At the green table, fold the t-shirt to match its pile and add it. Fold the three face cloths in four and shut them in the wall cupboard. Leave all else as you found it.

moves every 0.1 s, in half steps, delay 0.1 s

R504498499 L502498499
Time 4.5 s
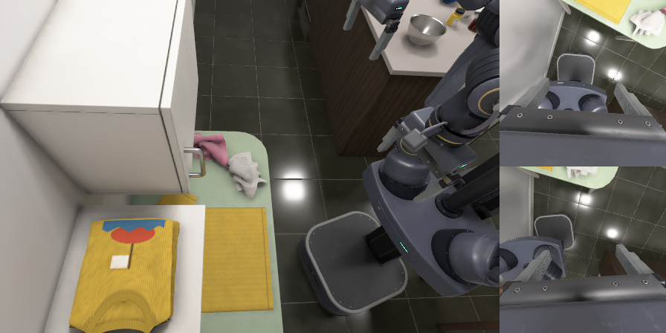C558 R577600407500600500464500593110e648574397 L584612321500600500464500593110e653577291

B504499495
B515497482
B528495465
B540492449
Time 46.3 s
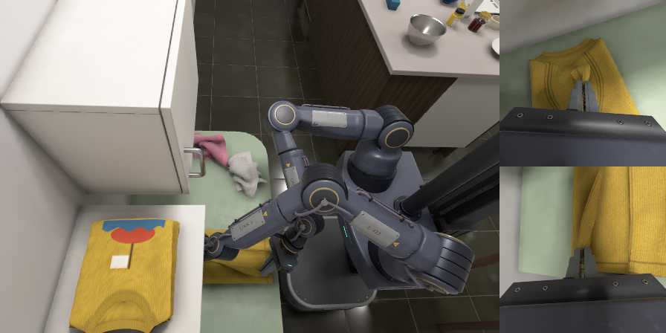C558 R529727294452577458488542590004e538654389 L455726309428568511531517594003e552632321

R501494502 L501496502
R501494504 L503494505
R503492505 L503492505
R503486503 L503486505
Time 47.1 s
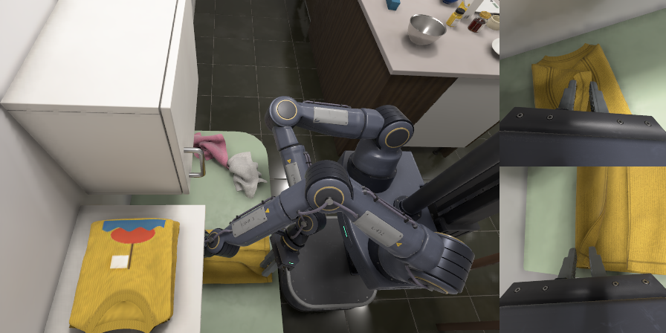C558 R529722295452578460488540591014e538649388 L455720310428568512530516594022e553627320

R508494477528494503495 L509494459509494496488e491488464
R508498475532494502500 L510498453512494495500e488492460
R508498475534494503500 L510498453514494495488
R508496475534492505500 L510500453514494495500
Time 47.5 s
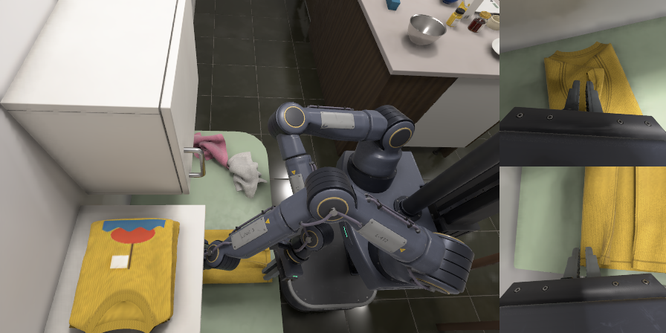C558 R531721289452584476483517597009e540643373 L457720300430570514526507596003e551624312

R510498478530494504491 L510500455512494495495
R506508485522496502500 L508510463507496496500
R504520493512498501500 L504522476504498499500
R502528499 L504528486
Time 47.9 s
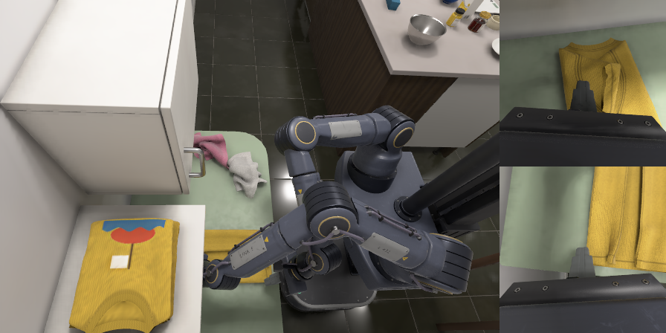C558 R532723286451587489479500598000e543642362 L458722292431571517523500597000e549625304

R501528502e496526499 L503526497
R501518513 L501518513
R501508521 L500508531e500514523
R500502525 L500500541
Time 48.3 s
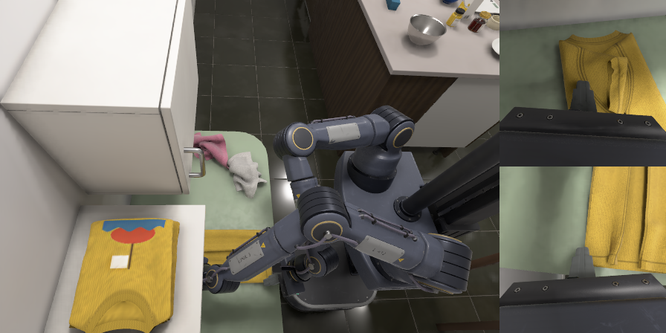C558 R532728288451586490479500598000e542645363 L458726294431570517523499597000e548628306

R502502525 L499502543
R500502525 L497500543
R500502525 L497498545
R502500525 L496498547
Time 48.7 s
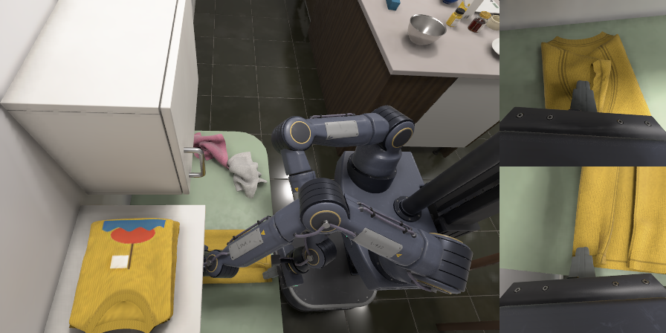C558 R531728293451586489479500598000e541644367 L457727303431571517523500597000e549629311

R502500525 L499498545
R500500523 L499498545
R500498523 L499498545e504508524
R500498525 L497498545
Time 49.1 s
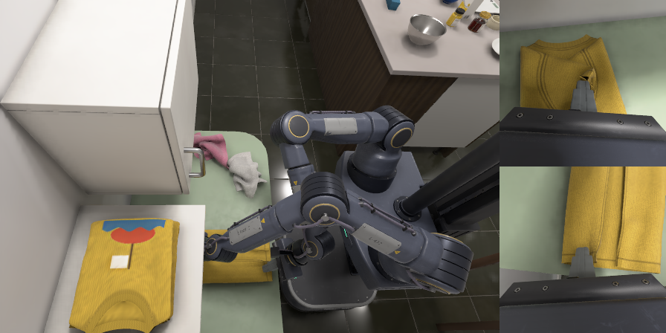C558 R531729298451586489479500598000e540643371 L456727313431571517523499597000e551629315

R500500525 L497498545
R502500523 L497500545
R500498525500500500510 L500498541500500500510
R493488533500498500508e496492538 L509490523500500500508
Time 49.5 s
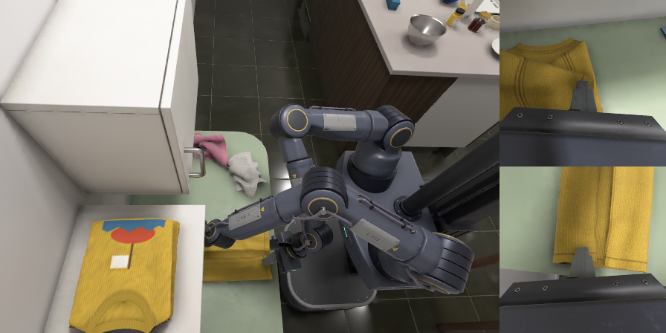C558 R531729303451586489479500598000e540642376 L455727323431571516523500597000e551630318

R485474544500494500513e497482557 L518484501500500500513
R476460552500492500500e502466571 L526478478499500498500
R470450558500492500517e508458581 L532474463499500498510
R469446562500492500500e514458582 L537472454499500498500
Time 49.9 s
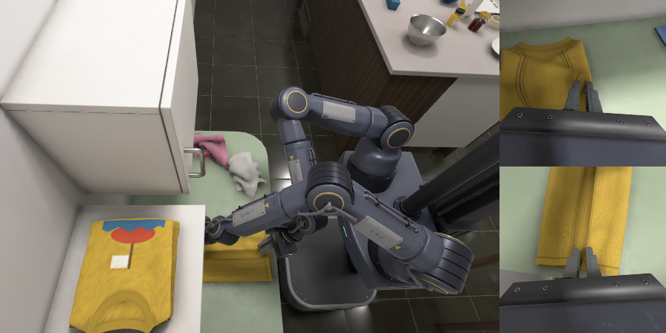C558 R526721314451586487474500597020e540635390 L460723319432572516523500597020e554624318

R467446564500490500507 L539472454499500498507
R467448564502490501500 L539472454501500496500
R467446564502490501507 L539472454501500496507e513466483
R467446564500492500500 L537472452
